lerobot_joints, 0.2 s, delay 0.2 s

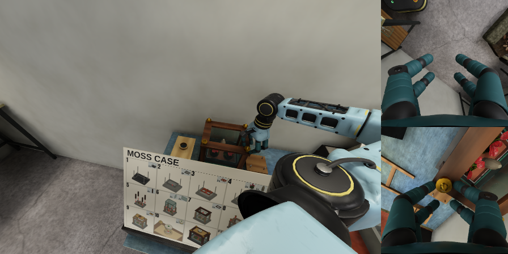R joints 79 121 -95 123 87 -75 17, 251 -503 203, 0 0 -100, 97 -26 0, 27, tips 18 -21 131, 19 22 131, -19 17 129, -19 -17 129. L joints 124 76 -123 103 -82 88 109, 444 393 297, 1 0 -100, 10 100 0, 36, tips 19 26 131, 19 -26 131, -19 -26 131, -19 26 131. Torso joints 795. Base. Head -39 44. Camera 116 -52 699, 56 -45 -70, -62 -78 0
{"right_j1.pos": 78.9, "right_j2.pos": 120.9, "right_j3.pos": -94.5, "right_j4.pos": 123.0, "right_j5.pos": 87.1, "right_j6.pos": -75.0, "right_j7.pos": 17.0, "right_grip.pos": 24, "right_thumb_x.pos": 18.2, "right_thumb_y.pos": -21.2, "right_thumb_z.pos": 131.3, "right_index_x.pos": 18.6, "right_index_y.pos": 22.2, "right_index_z.pos": 131.3, "right_middle_x.pos": -18.6, "right_middle_y.pos": 17.4, "right_middle_z.pos": 129.0, "right_ring_x.pos": -18.6, "right_ring_y.pos": -16.9, "right_ring_z.pos": 129.4, "left_j1.pos": 124.2, "left_j2.pos": 75.7, "left_j3.pos": -122.9, "left_j4.pos": 103.0, "left_j5.pos": -82.2, "left_j6.pos": 88.3, "left_j7.pos": 109.3, "left_grip.pos": 32, "left_thumb_x.pos": 18.8, "left_thumb_y.pos": 25.6, "left_thumb_z.pos": 131.2, "left_index_x.pos": 18.6, "left_index_y.pos": -26.2, "left_index_z.pos": 131.0, "left_middle_x.pos": -18.6, "left_middle_y.pos": -26.1, "left_middle_z.pos": 131.3, "left_ring_x.pos": -18.6, "left_ring_y.pos": 25.7, "left_ring_z.pos": 131.0, "t1.pos": 794.8, "forward.pos": 0.0, "left.pos": 0.0, "turn_left.pos": 0.0, "pan.pos": -38.7, "tilt.pos": 44.1}

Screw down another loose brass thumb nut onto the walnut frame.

{"right_j1.pos": 77.0, "right_j2.pos": 117.2, "right_j3.pos": -92.3, "right_j4.pos": 121.8, "right_j5.pos": 87.6, "right_j6.pos": -74.5, "right_j7.pos": -45.5, "right_grip.pos": 24, "right_thumb_x.pos": 18.2, "right_thumb_y.pos": -21.0, "right_thumb_z.pos": 131.2, "right_index_x.pos": 18.6, "right_index_y.pos": 22.3, "right_index_z.pos": 131.2, "right_middle_x.pos": -18.6, "right_middle_y.pos": 19.4, "right_middle_z.pos": 131.0, "right_ring_x.pos": -18.6, "right_ring_y.pos": -19.9, "right_ring_z.pos": 130.4, "left_j1.pos": 124.3, "left_j2.pos": 75.7, "left_j3.pos": -122.8, "left_j4.pos": 103.1, "left_j5.pos": -82.1, "left_j6.pos": 88.5, "left_j7.pos": 109.3, "left_grip.pos": 32, "left_thumb_x.pos": 18.8, "left_thumb_y.pos": 25.6, "left_thumb_z.pos": 131.1, "left_index_x.pos": 18.6, "left_index_y.pos": -25.8, "left_index_z.pos": 130.9, "left_middle_x.pos": -18.6, "left_middle_y.pos": -25.9, "left_middle_z.pos": 131.2, "left_ring_x.pos": -18.6, "left_ring_y.pos": 25.3, "left_ring_z.pos": 130.9, "t1.pos": 793.2, "forward.pos": -0.1, "left.pos": -0.1, "turn_left.pos": 0.0, "pan.pos": -38.6, "tilt.pos": 44.1}
